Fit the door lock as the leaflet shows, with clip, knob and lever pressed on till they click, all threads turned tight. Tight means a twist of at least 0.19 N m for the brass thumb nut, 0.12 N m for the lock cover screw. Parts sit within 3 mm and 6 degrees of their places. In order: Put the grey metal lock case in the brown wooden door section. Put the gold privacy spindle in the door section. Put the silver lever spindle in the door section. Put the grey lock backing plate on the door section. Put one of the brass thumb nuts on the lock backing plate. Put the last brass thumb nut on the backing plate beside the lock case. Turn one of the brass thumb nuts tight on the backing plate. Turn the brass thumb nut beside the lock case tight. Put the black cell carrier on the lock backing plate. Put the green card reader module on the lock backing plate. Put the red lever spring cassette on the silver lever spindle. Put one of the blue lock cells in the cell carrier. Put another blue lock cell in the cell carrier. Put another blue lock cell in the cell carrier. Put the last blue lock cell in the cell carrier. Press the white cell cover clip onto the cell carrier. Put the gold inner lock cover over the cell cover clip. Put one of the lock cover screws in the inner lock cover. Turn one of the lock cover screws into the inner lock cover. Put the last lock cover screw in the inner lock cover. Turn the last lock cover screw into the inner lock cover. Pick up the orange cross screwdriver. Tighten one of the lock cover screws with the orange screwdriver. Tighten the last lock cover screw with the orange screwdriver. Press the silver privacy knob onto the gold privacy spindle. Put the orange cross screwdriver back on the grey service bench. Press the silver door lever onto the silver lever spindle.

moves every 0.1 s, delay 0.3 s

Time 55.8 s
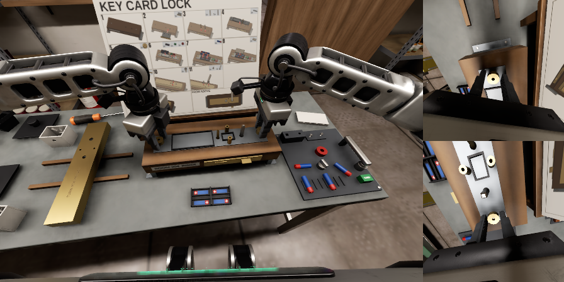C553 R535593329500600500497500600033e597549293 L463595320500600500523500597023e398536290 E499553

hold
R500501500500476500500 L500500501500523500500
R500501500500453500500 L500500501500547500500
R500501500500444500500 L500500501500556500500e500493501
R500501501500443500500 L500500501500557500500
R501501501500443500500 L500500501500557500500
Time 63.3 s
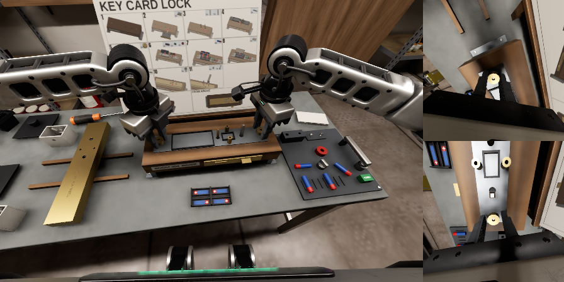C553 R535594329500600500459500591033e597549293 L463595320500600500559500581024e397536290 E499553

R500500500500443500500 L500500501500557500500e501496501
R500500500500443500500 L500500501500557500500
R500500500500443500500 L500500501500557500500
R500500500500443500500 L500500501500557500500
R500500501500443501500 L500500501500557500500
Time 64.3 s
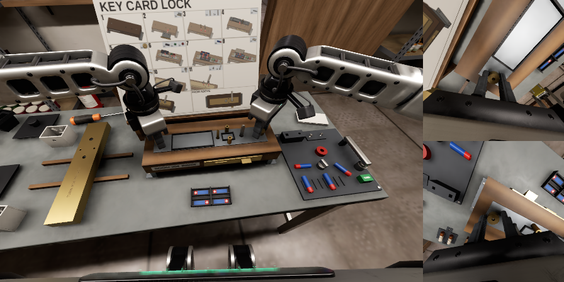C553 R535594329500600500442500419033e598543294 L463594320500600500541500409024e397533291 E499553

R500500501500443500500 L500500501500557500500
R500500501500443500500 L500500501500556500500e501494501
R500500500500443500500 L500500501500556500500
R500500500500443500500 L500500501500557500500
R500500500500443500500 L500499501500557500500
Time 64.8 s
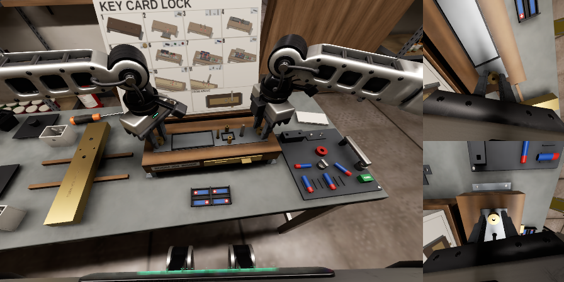C553 R535594329500600500541500409033e599541294 L463594320500600500441500419024e398533291 E499553

R500500500500443500500 L500499501500557500500
R500500500500443500500 L500499501500557500500
R500500500500444500500 L500499501500557500500
R500501500500444499500 L500499501500557500500
R500501500500447499500 L500499501500553500500e501495501
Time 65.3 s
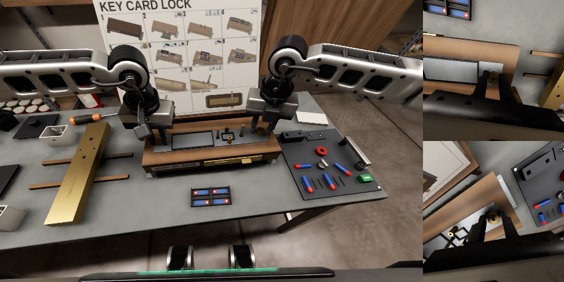C553 R535594329500600500600500490033e599539294 L463595320500600500401500510024e398531291 E499553

R500500500500466500500e500494501 L500499501500534500500
R500499500500487500500
hold
R500500500500500500467 L500499501500500500510
L500499501500500500509
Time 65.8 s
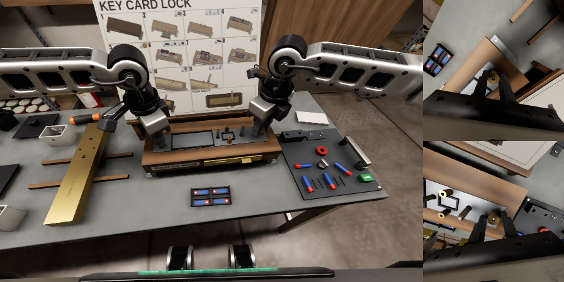C553 R535594329500600500575500566033e599537295 L463594320500600500440500580024e398530291 E499553

hold
hold
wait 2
R500500500500524500500 L500500499500476500500
R500500500500547500500 L500500499500453500500
R500500500500556500500 L500500500500444500500
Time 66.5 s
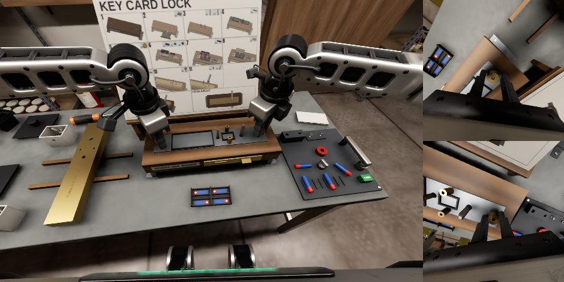C553 R535594329500600500575500566023e599537295 L463594320500600500440500580033e398530291 E499553

R500500500500556500500 L500501500500444500500
R500500500500557500500 L500501500500443500500
R500500500500557500500 L500500500500443500500
R500500500500557500500 L500500500500443500500e500500500
R500500500500557500500 L500500500500443500500
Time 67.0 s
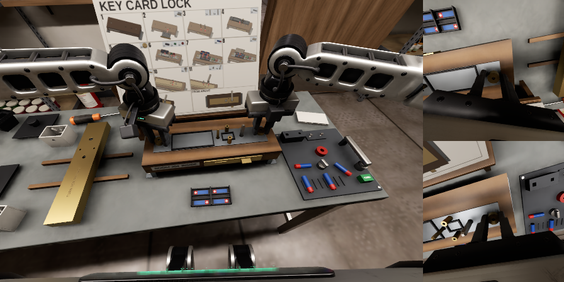C553 R535594329500600500600500498023e599538295 L463594320500600500402500518033e398531291 E499553

R500500500500557500500 L500500500500443500500
R500500500500557500500 L500500500500443500500
R500500500500557500500 L500500500500443500500e500501500
R500500500500557500500 L500500500500443500500
R500500500500557500500 L500500500500443500500
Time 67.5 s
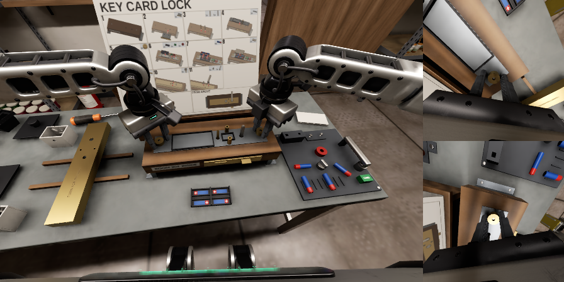C553 R535595329500600500548500412023e599540294 L463595320500600500435500424033e398532291 E499553

R500500500500557500500 L500500500500443500500
R500500500500557500500 L500500500500443500500e500499500
R500500501500557500500 L500500500500444500500
R500500501500557500500 L500500500501444500500
R500500501500557500500 L500500500500443500500
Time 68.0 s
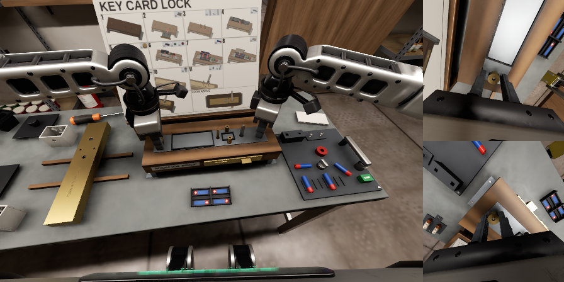C553 R535594329500600500448500415023e598543294 L463594320500600500534500406033e398533291 E499553

R500500500500557500500e499502500 L500500500500443500500
R500500500500557500500 L500500500500443500500
R500500501500557500500 L500500500500443500500
R500500501500557500500 L500500500500443500500
R500500501500557500500 L500500500500443500500e502500501
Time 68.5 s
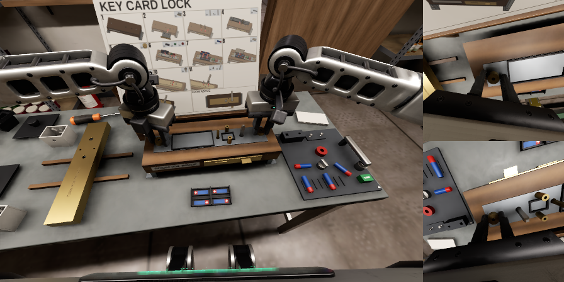C553 R535594329500600500400500503023e598545294 L463594320500600500598500482033e397534291 E499553

R500500501500557500500 L500501500499443500500
R500500500500557500500 L500500500500443500500
R500500500500553500500 L500500500500447500500
R500500500500533500500 L500500500500467500500
R500500500500512500500 L500500500500488500500
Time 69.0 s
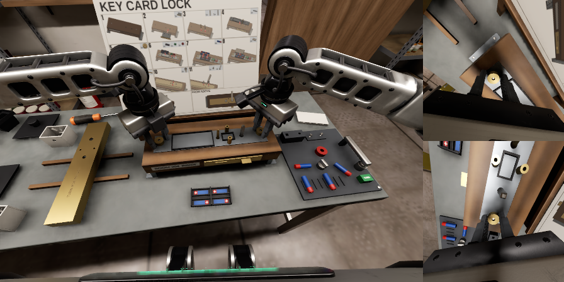C553 R535594329500600500452500588023e598548293 L463595320500600500564500577033e397535290 E499553

R500500500500502500500
R500500500500500500510 L500500500500500500467
R500500500500500500500
hold
hold
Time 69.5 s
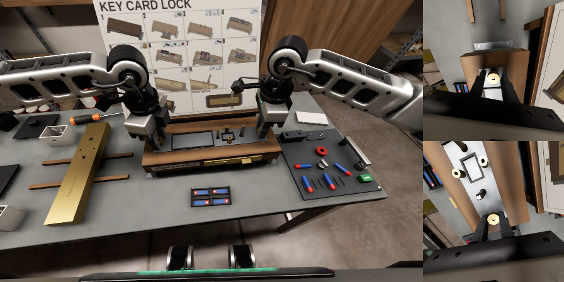C553 R535594329500600500501500600023e597549293 L463595320500600500519500598033e397537290 E499553

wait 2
R500500500500477500500 L500500501500523500500
R500500500500454500500 L500500501500547500500
R500500501500444500500 L500500501500556500500e502493502
R500500501500443500500 L500500501500557500500
R500500500500443500500 L500500501500557500500
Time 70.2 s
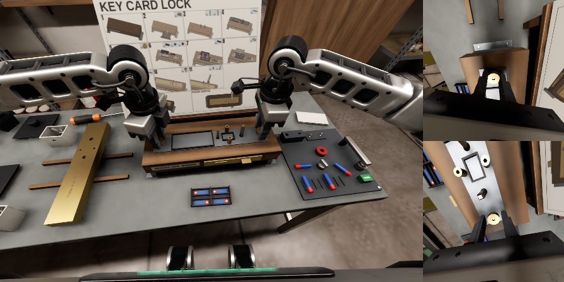C553 R535594329500600500489500599033e597549293 L463595320500600500531500595024e397537290 E499553

R500500500500443500500 L500500501500557500500
R500500500500443500500 L500500501500557500500
R500500500500443500500e502491501 L500500501500558500500
R500500500500443500500 L500500501500558500500
R500500501500443500500 L500500501500557500500
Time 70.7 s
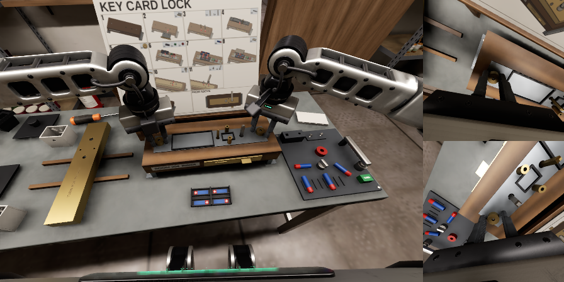C553 R535594329500600500408500540033e598546294 L463595320500600500598500522024e397535291 E499553

R500500500500443500500 L500500501500557500500
R500500500500443500500 L500500501500557500500e501496501
R500500500500444500500 L500500501500557500500
R500500501500444500500 L500500501500557500500
R500500500500443500500 L500500501500557500500
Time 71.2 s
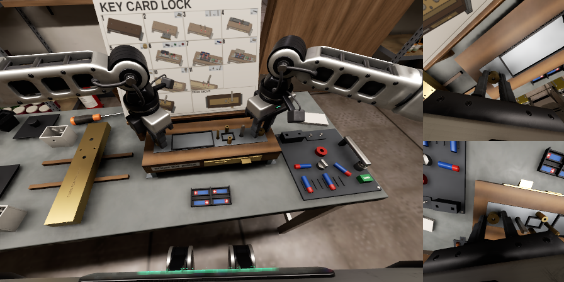C553 R535595329500600500420500441033e598543294 L463595320500600500567500426024e397534291 E499553

R501500500500443500500 L500500501500557500500
R500500500500443500500 L500500501500557500500
R500500501500443500500 L500499501500558499500e500496500
R500500500500443500500 L500499501500558499500
R500500500500443500500 L500499501500557500500
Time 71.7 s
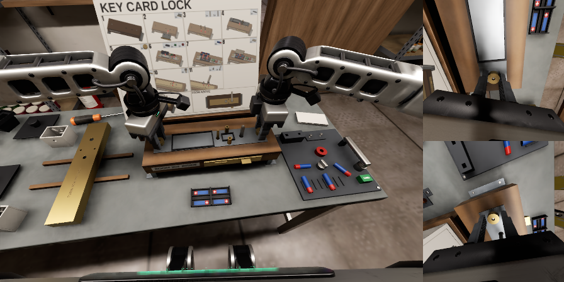C553 R535595329500600500511500401033e599541294 L463595320500600500470500405024e398533291 E499553

R500500500500443500500 L500499501500557500500
R500500500500443500500 L500499501500557500500
R500500500500444500500 L500499501500557500500e501496501
R500500500500443500500 L500499501500557500500
R500500500500443499500 L500499501500557500500
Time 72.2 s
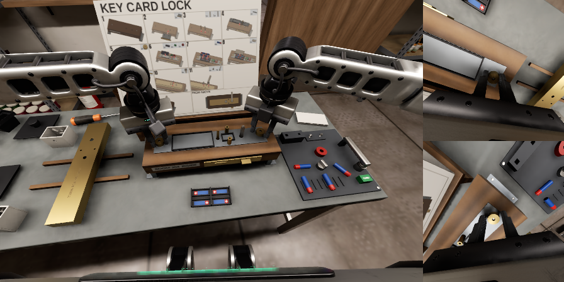C553 R535595329500600500592500460033e599540294 L463595320500600500402500479024e398532291 E499553

R500500500500447499500 L500499501500553500500
R500500500500466500500 L500499501500533500500
L500499501500513500500
hold
R499500500500500500467 L500499501500500500510
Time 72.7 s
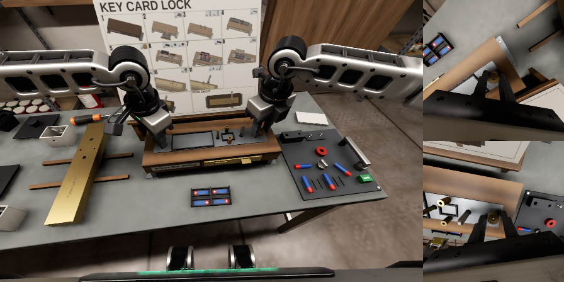C553 R535595329500600500582500557033e599538295 L463595320500600500431500573024e398531291 E499553

hold
hold
hold
hold
hold
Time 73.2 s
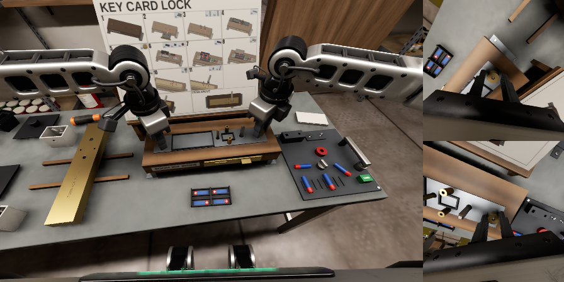C553 R535595329500600500575500566024e599538295 L463595320500600500440500580034e398531291 E499553

R500500500500524500500 L500500499500476500500e500499500
R500500500500547500500 L500500500500453500500
R500500500500556500500 L500501500500444500500
R500500500500556500500 L500500500500443500500e500501500
R500500500500557500500e499501501 L500500500500443500500
R500500500500557500500 L500500500500443500500
R500500500500557500500 L500500500500443500500
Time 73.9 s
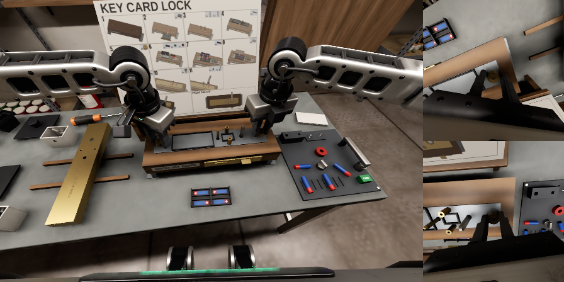C553 R535595329500600500598500518024e599539294 L463595320500600500407500538034e398532291 E499553

R500500500500557500500 L500500500501443500500e498498499
R500500500500557500500 L500500500501443500500
R500500500500557501500 L500500500500443500500
R500500500500557501500 L500500500500444500500
R500500500500557500500 L500500500500444500500
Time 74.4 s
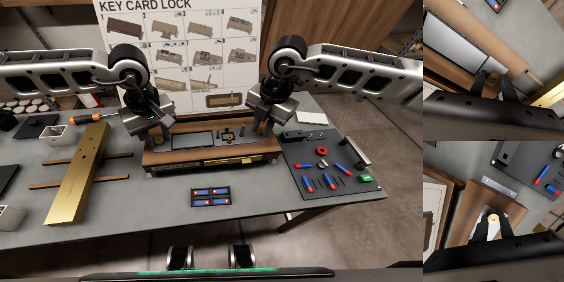C553 R535594329500600500565500424024e599540294 L463594320500600500421500439034e398531291 E499553

R500500500500557500500 L500500499500443500500
R500500500500557500500e501501499 L500500500500443500500
R500500500500557500500 L500500500500443500500
R500500500500557500500 L500500500500443500500e500500500
R500500500500557500500 L500500500500443500500
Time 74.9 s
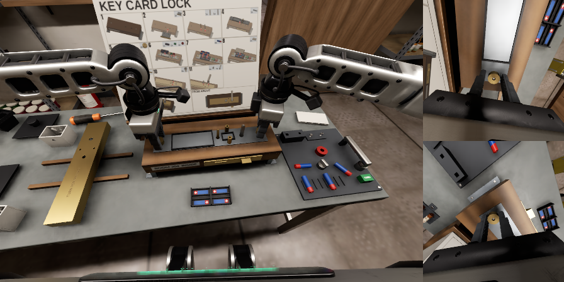C553 R535594329500600500467500406024e598542294 L463594320500600500513500401034e398533291 E499553

R500500500500557500500 L500500500500443500500
R500500500500557500500 L500500500500443500500
R500500500500557500500 L500500500500443500500
R500500500500557500500 L500500500500443500500e500500500
R500500501500557500500 L500500500500444500500
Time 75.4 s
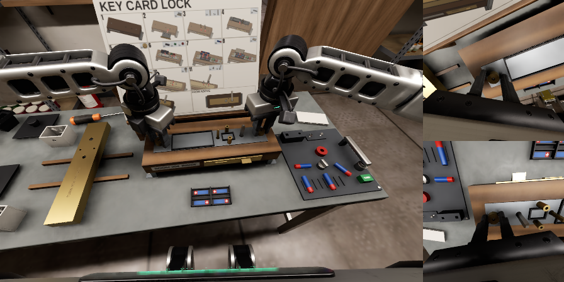C553 R535594329500600500402500482024e598544294 L463594320500600500593500462034e398534291 E499553

R500500500500557500500 L500500500500444501500
R500500500500557500500 L500500500500443501500
R500500500500557500500e500502499 L500500500500443500500
R500500500500553500500 L500500500500447500500
R500500501500533500500 L500500500500466500500
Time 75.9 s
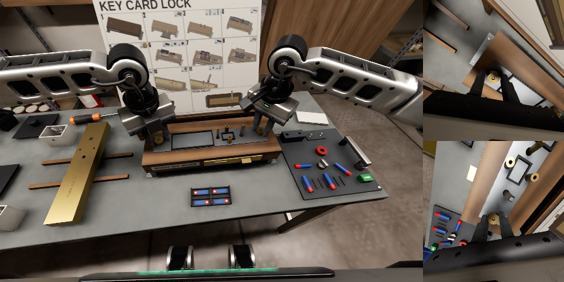C553 R535594329500600500427500569024e598547294 L463594320500600500585500552034e397535291 E499553

R500499501500512500500
L500500500500498500500
R500499500500500500510 L500500500500500500466
hold
R500500500500500500500
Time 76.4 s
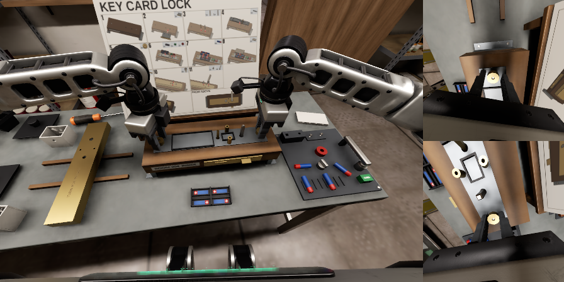C553 R535595329500600500501500600024e597549293 L463595320500600500519500598034e398537291 E499553

hold
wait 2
R500500500500476500500 L500500501500523500500
R500500500500453500500 L500500501500547500500
R500500500500444500500 L500500501500557500500e500493501
R500500501500444500500 L500500501500557500500
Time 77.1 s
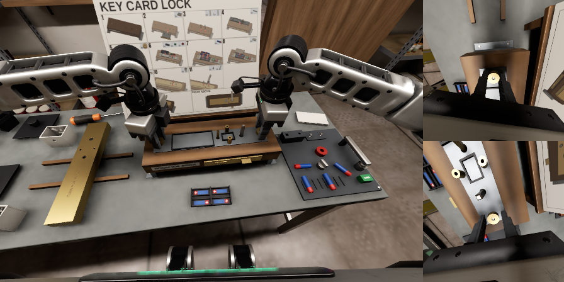C553 R535594329500600500501500600034e597549293 L463595320500600500519500598023e398537291 E499553

R500500500500443500500 L500500501500557500500
R500500500500443500500 L500500501500558500500
R500500500500443500500 L500500501500558500500
R500501500500443500500 L500500501500558500500
R500500501500443500500 L500500501500558500500
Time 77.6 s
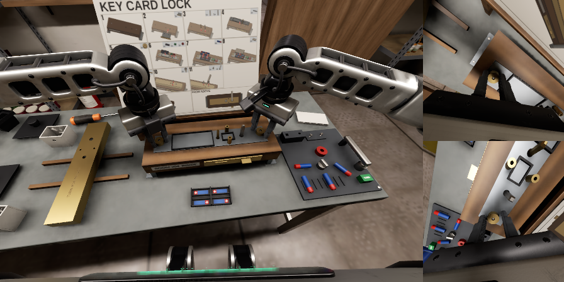C553 R535594329500600500426500567034e598546294 L463595320500600500586500551023e398535291 E499553

R500500501500443500500 L500500501500558500500
R500500500500444500500 L500500501500557500500e501495501
R500500500500444500500 L500500501500557500500
R500500500500443500500 L501500501500558500500
R500500500500443500500 L501500501500558500500
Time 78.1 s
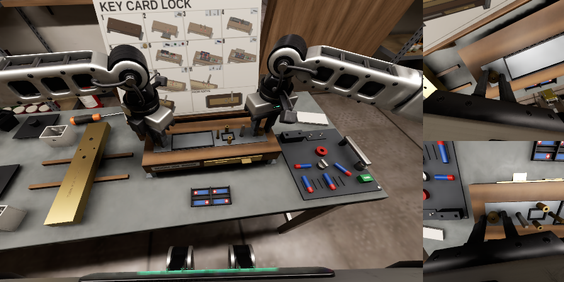C553 R535594329500600500409500459034e598544294 L463595320500600500581500442023e397534291 E499553

R501500500500443500500 L501500501500557500500
R501500500500443500500 L501500501500557500500
R500500500500443500500e501493501 L501500501500558500500e502495501
R500500500500443500500 L501500501500558500500
R500500501500443500500 L501500500500557500500
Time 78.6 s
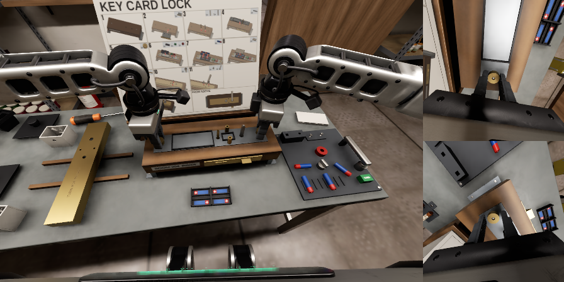C553 R535594329500600500490500401034e599542294 L463595320500600500491500400023e398533291 E499553

R500500500500443500500 L500500500500557500500
R500500500500443500500 L500500500500558500500
R500500500500443500500 L500500500500558500500
R500500500500444500500 L500500500500557500500
R500500500500444499500 L500500500500558500500e501494501
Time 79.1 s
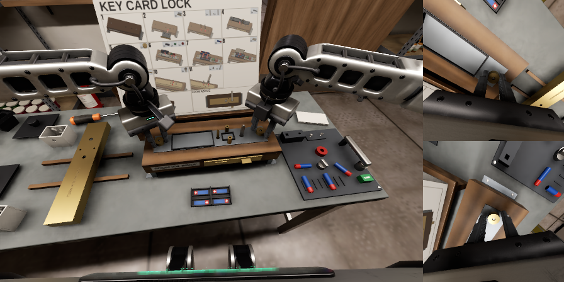C553 R535594329500600500581500442034e599539294 L463595320500600500409500458023e397531291 E499553

R500500500500443499500 L500500500500559500500
R500500500500447500500 L500500500500556501500
R500500500500466500500 L500500500500536501500
L500500500500514500500
R499500500500498500500
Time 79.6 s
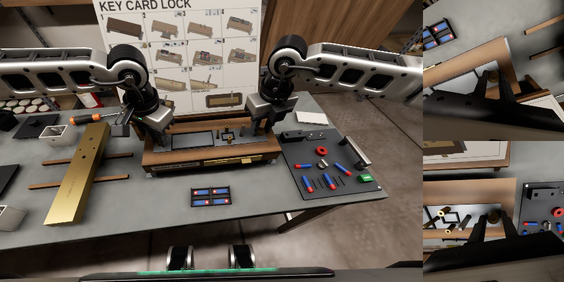C553 R535594329500600500591500541034e599538295 L463594320501600500418500557024e397530291 E499553

R500500500500500500466
hold
hold
hold
hold
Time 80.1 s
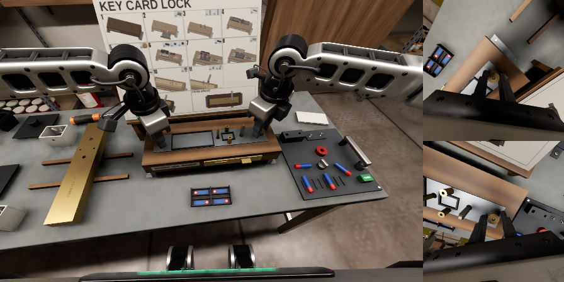C553 R535594329500600500575500566024e599538295 L463594320500600500440500580023e398530291 E499553

hold
L499500500500500500511
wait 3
R500500500500513500500 L501495500
R500500500500535500500 L501488500
R500500500500550500500e500500500 L497483500500489500500
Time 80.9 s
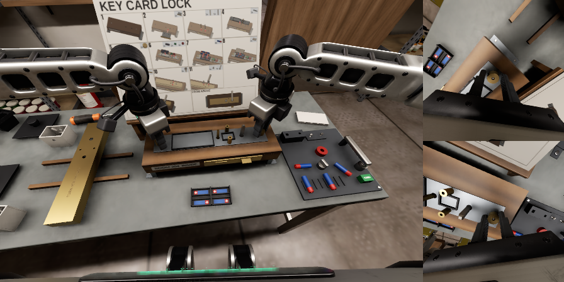C553 R535594329500600500575500566024e599538295 L463595320500600500440500580034e398530291 E499553

R500500500500556500500 L491484499500471500500
R500500500500557500500 L487489498500457500500
R500500500500557500500 L485494498500451500500
R500500500500557501500 L484498498500449500500
R500500500500557501500 L484499498499448500500e490498490
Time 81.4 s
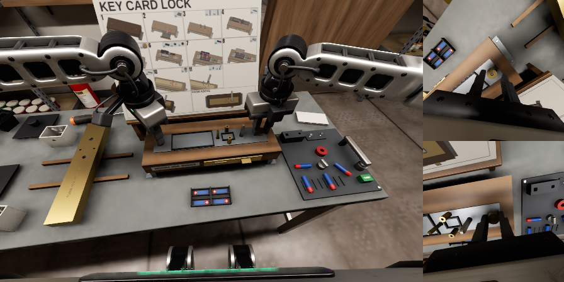C553 R535594329500600500600500508024e599538295 L462589320500600500425500567034e396528290 E499553

R500500500500557501500 L484499498499448500500e489498489
R499500500500557501500 L484499498500448500500e490499489
R499500500500557500500 L484499498500448500500e491498489
R499500500500557500500 L484498498500448500500
R499500500500557500500 L484499498500448500500
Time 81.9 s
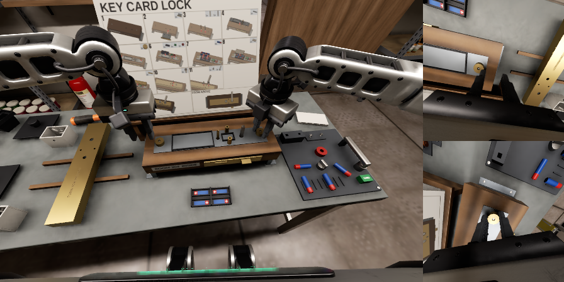C553 R535595329500600500557500418024e599540294 L453587319500600500402500480034e390527284 E499553

R499500500500557500500e501501499 L485498498500448500500
R499500501500557500500 L484499498500448500500
R499500501500556500500 L484499498500448500500
R500500501501557500500 L484499498500448500500
R500500501501557500500 L484499498500448500500
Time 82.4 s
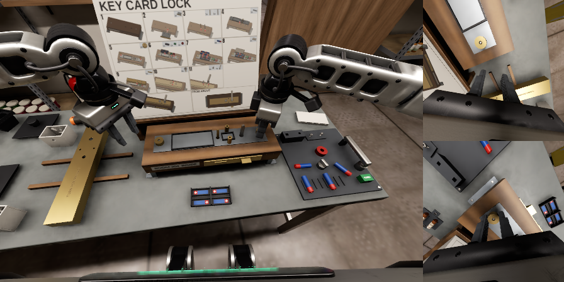C553 R535594329500600500457500410024e598542294 L445586317500600500461500408034e385526278 E499553

R500500501501557500500 L484499498499448500500e493497488
R500500501501557500500 L485499498499448500500
R500500501500557500500 L485498499500448500500
R500500501500557500500 L484499498500448501500
R500500501500557500500e499501500 L484499498500448501500
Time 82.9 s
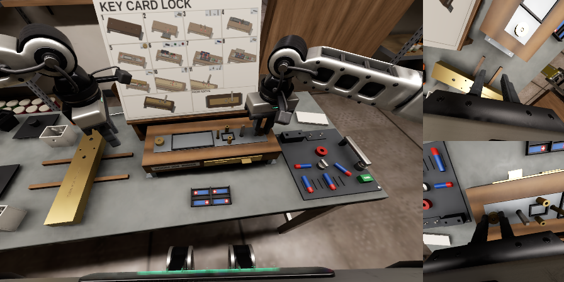C553 R535594328500600500400500492024e598544294 L436585316500600500553500415034e380527271 E499553

R500500501500558500500 L484499498500448500500
R500500500500558500500 L484499498500448500500
R499500500500558500500 L484499498500448500500
R499500500500545500500 L484498499500448500500
R500500501500523500500 L484498498500448500500e496498488
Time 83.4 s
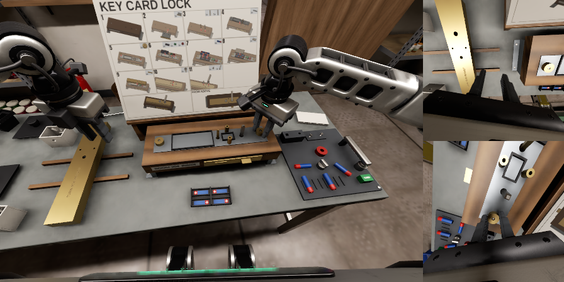C553 R535594329500600500443500582024e598547293 L428585315500600500600500495034e377527265 E499553

R500500501 L486499498500452500500e497497491
L488499499500460500500
L492500499500474500500
R500500500500502500500 L496500499499488500500
hold
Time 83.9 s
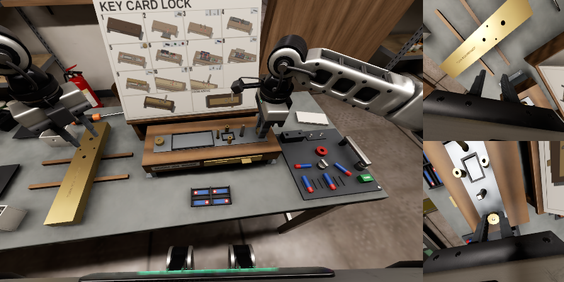C553 R535594329500600500499500600023e597549293 L420584314500600500563500578034e374527258 E499553

hold
hold
R500500501500501500511
hold
R500500500
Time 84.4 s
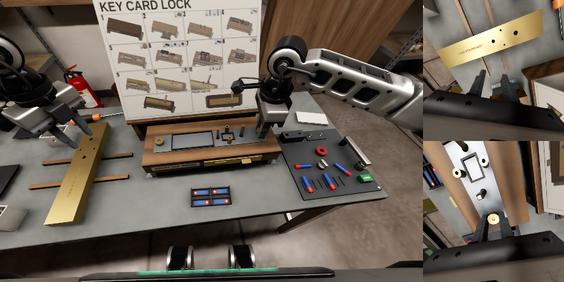C553 R535595329500600500500500600023e597549293 L418584314500600500542500591034e373527257 E499553

R500500499500501500500
R500496499 L504500499501503500500
R500489500 L510501497501509500500
R508484498500490500500 L522503494500520500500
R521485493500473500500 L535504490500533500500
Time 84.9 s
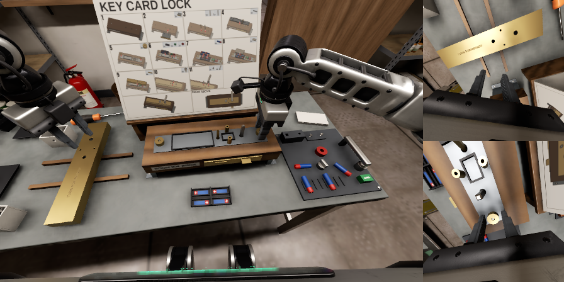C553 R535594329500600500501500600034e597549293 L418584314500600500543500590034e373527257 E499553

R532492488500460500500 L545505487500542500526
R537499486500453500500 L550505485500546500500e515497530
R538505485500450500492 L552506484500547500500
R539509485500449500500 L552506484500547500500
R539510485500449500500 L552506485500547500500
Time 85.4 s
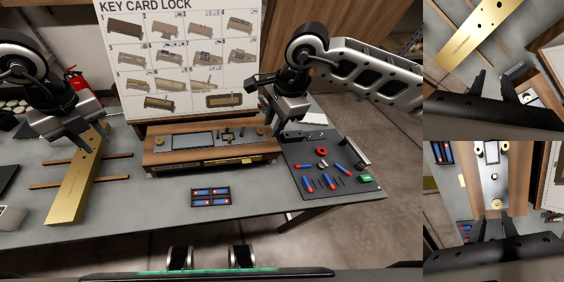C553 R543588326500600500468500595034e604545289 L432586310500600500578500563036e376528264 E499553

R540510485500449500500 L551506485500548499500
R540510486500449500500 L551506485500548499500
R539510486500450499500e519486465 L552506484500547499500e543501537
R538511485500449499500 L552506484500547500500
R539510486500449500500 L551506485500548500500
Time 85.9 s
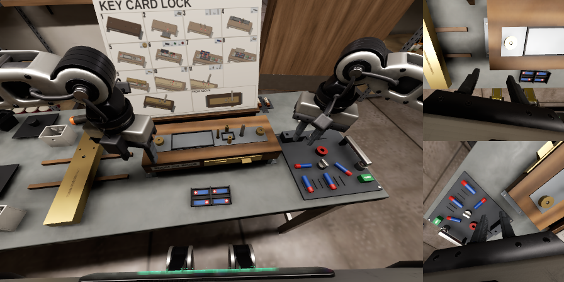C553 R564592318500600500405500531026e619541271 L459588302500600500598500479060e390527284 E499553

R540510485500449500500 L549512485499546499500
R540510486500449500500 L545520486499542499500
R539510486500449500500 L537530489500534499500
R539510486500449500500 L528539492500525499500
R538511486500450499500 L516538495500516500500
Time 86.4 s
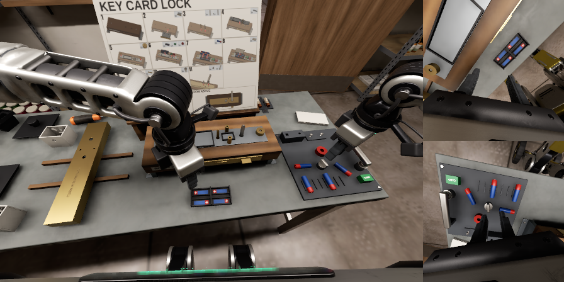C553 R585598310500600500418500442026e627534252 L487593293500600499546500411060e415530302 E499553

R536514486500453499500 L506529498
R527516490500464500500 L501517500
R513517495500482500500 L500507500
R503514499500494500500 L500501500500500499500
R500507500 L500500500
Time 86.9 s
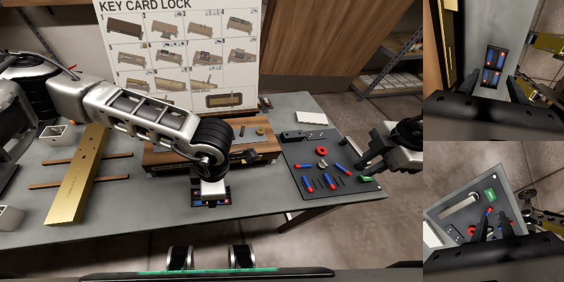C553 R605604303500600500496500400026e629528238 L499610289499600499507499400060e431540305 E499553

hold
hold
L499505500
L499510501e502501500
L499512501e503504499
